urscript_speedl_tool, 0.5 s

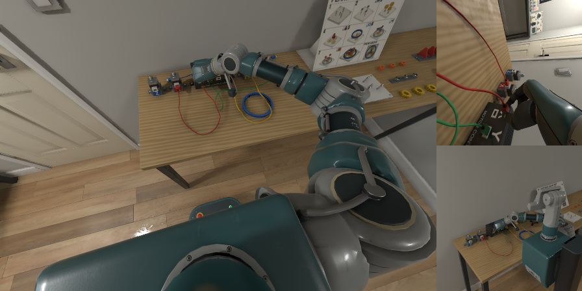R -76 467 543, -16 74 65, -97 0 -25, 3, tips 15 35 124, 16 60 126, 7 45 63, -10 43 56, -22 42 51. Base. Camera 563, 0 91 42, 100 0 0

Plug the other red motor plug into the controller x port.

speedl(in_tool([0.039, -0.004, 0.053, -0.02, -0.01, 0.03]), a=5)
rq_move(255)
set_thumb([0.000, -0.005, 0.004])
set_index([0.000, 0.006, 0.002])
set_middle([0.000, 0.000, 0.000])
set_ring([0.000, 0.000, 0.000])
set_little([0.000, 0.000, 0.000])
set_base([0.000, 0.000, 0.000])
